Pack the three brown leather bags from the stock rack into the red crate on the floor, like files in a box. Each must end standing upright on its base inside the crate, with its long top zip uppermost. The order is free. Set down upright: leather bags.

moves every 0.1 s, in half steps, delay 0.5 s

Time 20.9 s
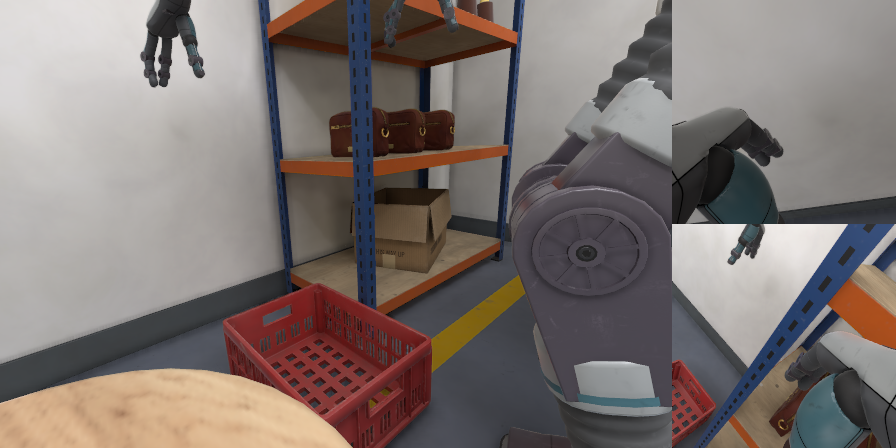C515 R550442453500600499413500548119t521486652i530630654m506630655e676341468 L410459449500600500587500451119t521513652i530370654m506370654e451394322

hold
R498506506498498506500t500503501i500497501m500496500
R495516516497494515500t500507501i500493501m500493500
R493524524498490525500t500510501i500490501m500490500
R495528533500486533500t500511500i500490500m500489500
R497532541501484539500t500501500i500501500m500499500
R498534547501482542500t500509501i500496501m500497500
R504536553505482544500t500503500i500498500m500498500
R513540561509482544500i500497499m500495500
R523542570517480540500i500499499m500496500
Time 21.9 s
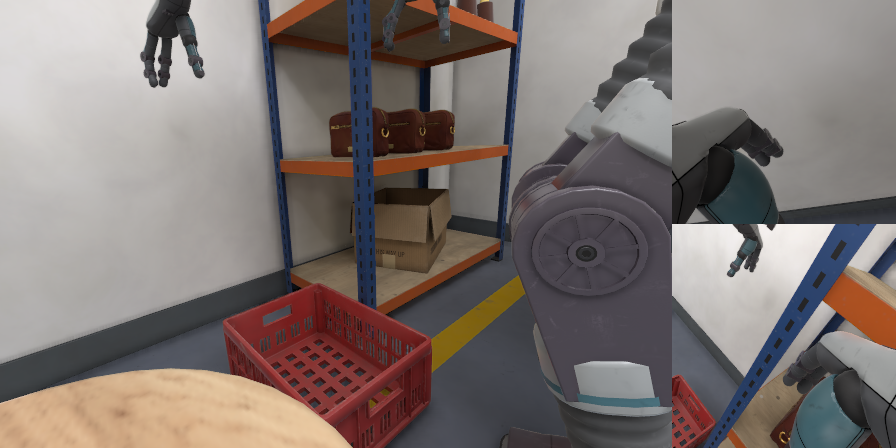C515 R548446457485599498411487543102t522497653i530619655m506620654e683345460 L410459449500600500587500451119t521513652i530370654m506370654e451394322

R530540582526478534500t500502500i500501500m500499500
R531532592533476522500t500511501i500494501m500496500
R526520599539478509500t499500500i500498500m500499500
R522508598544480498500t500497500
R521500593546482492500m500501500
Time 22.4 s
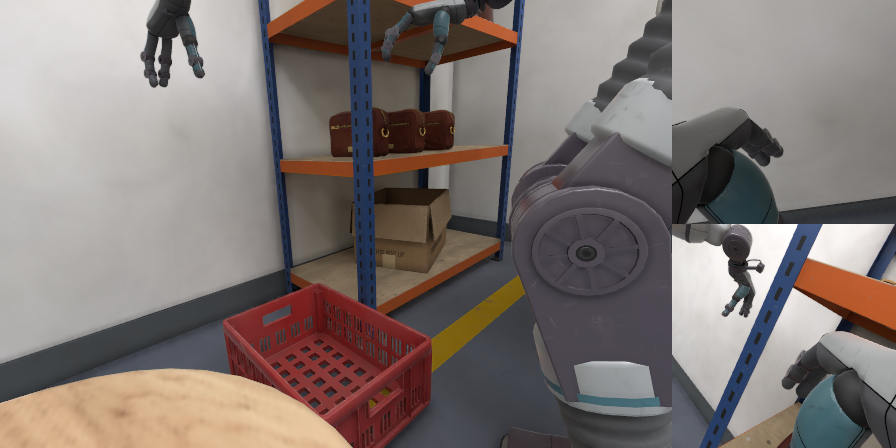C515 R548455472450587499416452525094t522501653i530616655m506615655e691364440 L410459448500600500587500451119t521513652i530370654m506370654e451394322

R523496589548484489500e489494524
R521494588548486489500
R521500581545486489500
R518504571541488489500
R515514558534490489500
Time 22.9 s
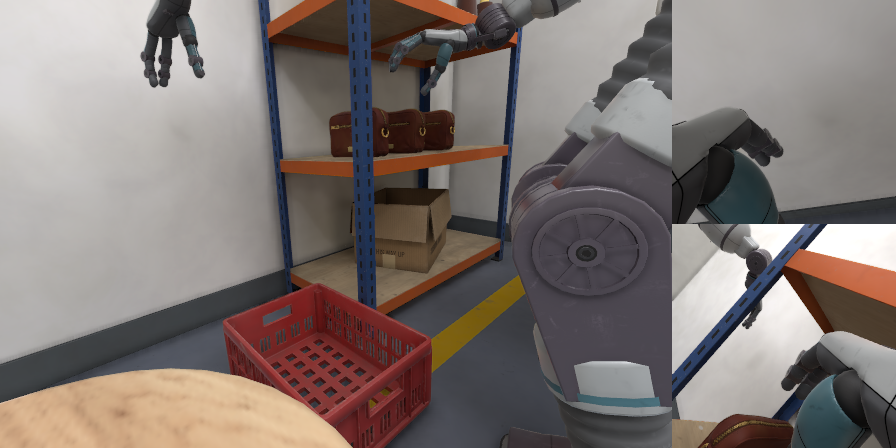C515 R555460497442580518418443489091t521502654i530614655m506614654e687371441 L410459449500600500587500451119t521513652i530370654m506370654e451394322

R509516544527492492500
R506514528518494495500
hold
R502502501
hold
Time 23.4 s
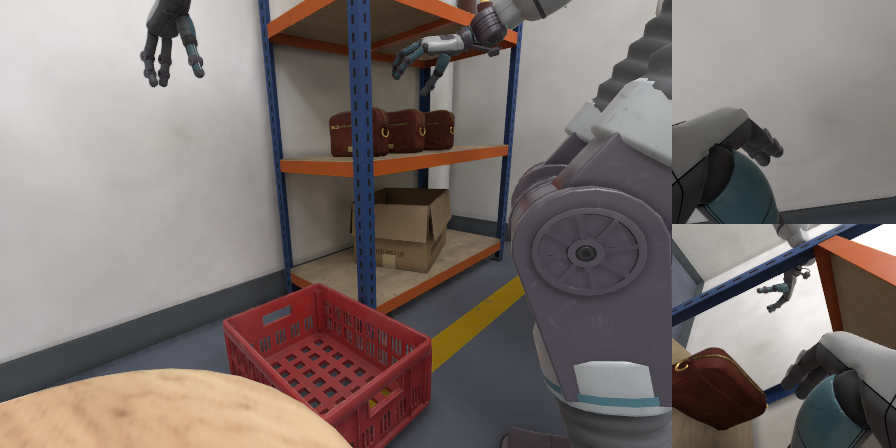C515 R560460517446573541417461460092t521502654i530614655m506614654e683372445 L410459449500600500587500451119t521513652i530370654m506370654e450394322

Rt500499500
R499506504504500498500t500502500i500496500m500496500
R498516513511498498500t500504500i500495500m500495500
R495526523519494496500i500495500m500495500
R490532527523492494500t500503500i500496500m500496500
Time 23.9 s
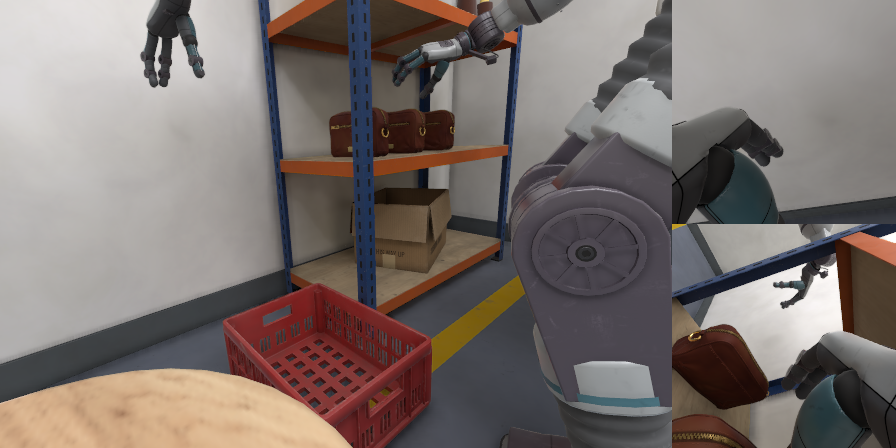C515 R561462521446571545418466455092t521502654i530614655m506614654e682373446 L410459449500600500587500451119t521513652i530370654m506370654e450394322

R479540532525490490500t500503500m500498500
R467550528526488486500t500503500
R462556528524488485500t499500500i500499500
R467558528522488485500t500504500i500496500m500498500
R474552526516490487500t500500499i500499500m500499500
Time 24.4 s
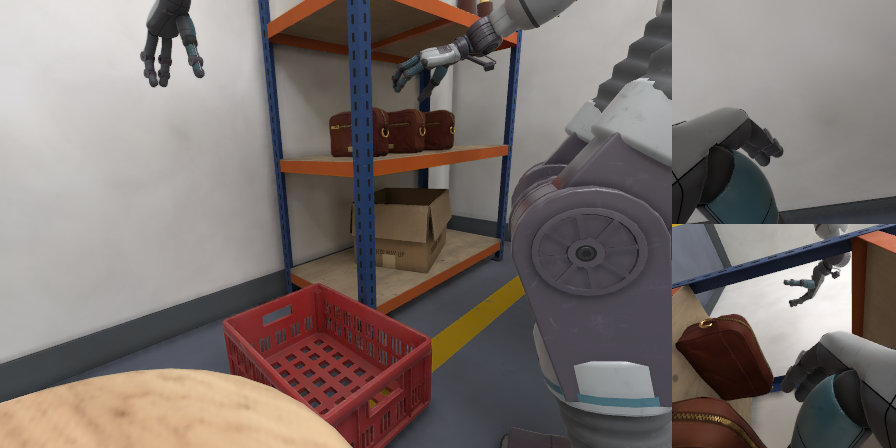C515 R560466525446567551418475448083t522505654i530609655m506608655e679378447 L410459449500600500587500451119t521513652i530370654m506370654e450394322

R479540522512492489500t500501500i500499500
R487524516507494493500i500502500m500501500
R496510507t500501500
Rt500501500
hold
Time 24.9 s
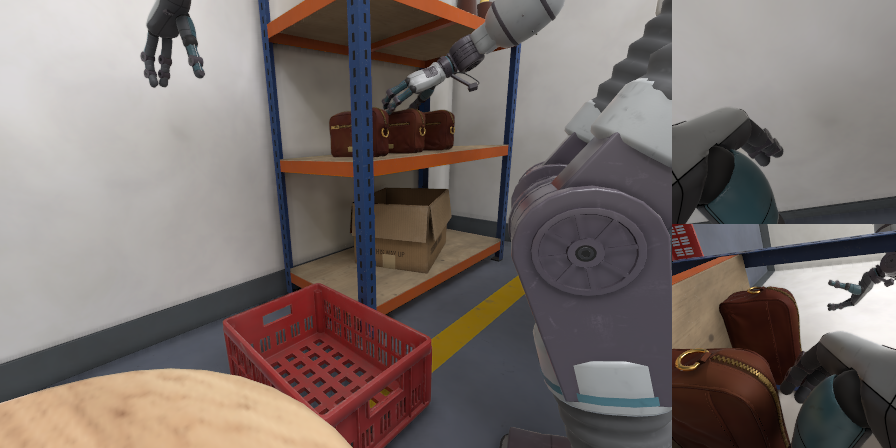C515 R552480533448562559423495436077t522509653i530605655m506606655e667385454 L410459449500600500587500451119t521513652i530370654m506370654e450394322

hold
R500500500t500504500i500496500m500496500
Rt500507500i500493500m500493500
Rt500510500i500490500m500490500
Rt500511500i500489500m500489500
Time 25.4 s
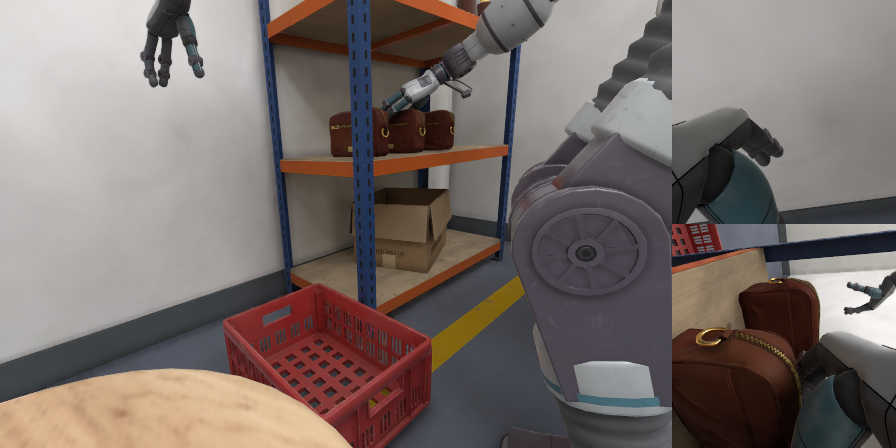C515 R550484535448561559425500434078t521509653i530607655m506607655e664386457 L410459448500600500587500451119t521513652i530370654m506370654e450394322

Rt500510500i500489500m500489500
Rt500509500i500489500m500489500
Rt500496500i500501500m500489500
Rm500488500
Rm500488500
Rt500510499i500493499m500501499
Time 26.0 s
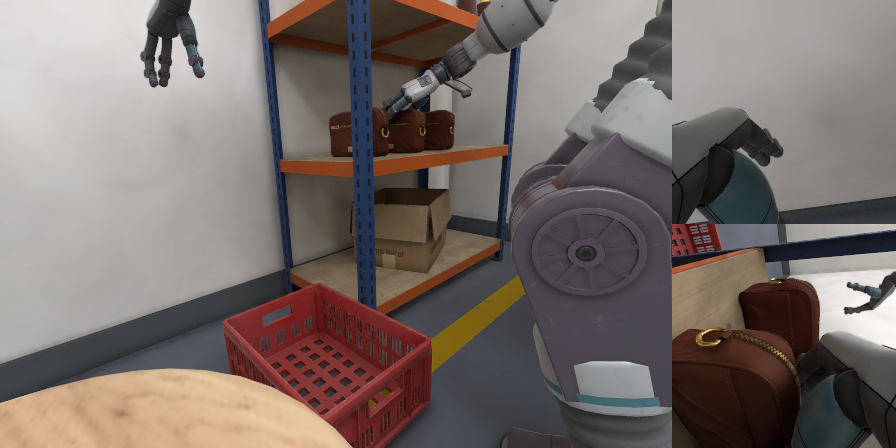C515 R550484535448562559425500434055t522520653i530595655m506595655e664386457 L410459449500600500587500451119t521513652i530370654m506370654e450394322

Rt501524497i500485498m500503499
Rt502533493i500480496m500501498
Rt502524494i500485496m500494497
Rt502518495i500483496m500490497
Rt501511497i499484496m500491498
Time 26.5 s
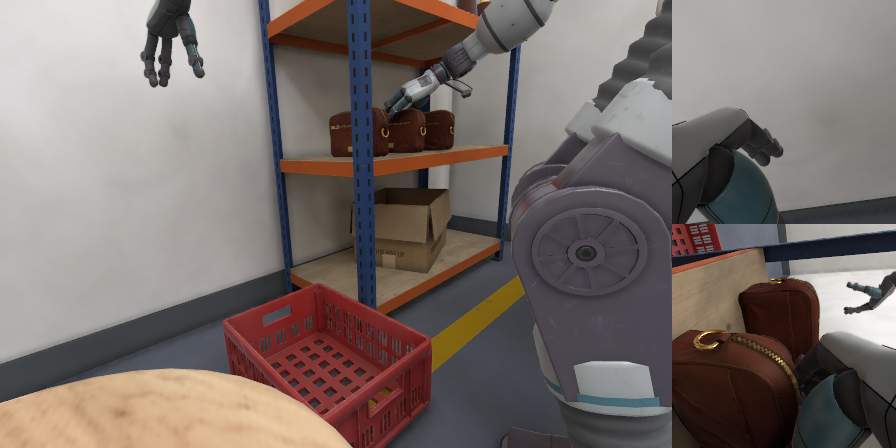C515 R550484535448562559425500434049t521517653i530594655m506579655e664386457 L410459449500600500587500451119t521513652i530370654m506370654e450394322

Rt501510498i499485496
R504486491498498503500t501513497i499486496m500493499
R508464477495496508500t501508499i500490498m500495500
R518456447490496512500t501507499i500491498
R532468415487494516500
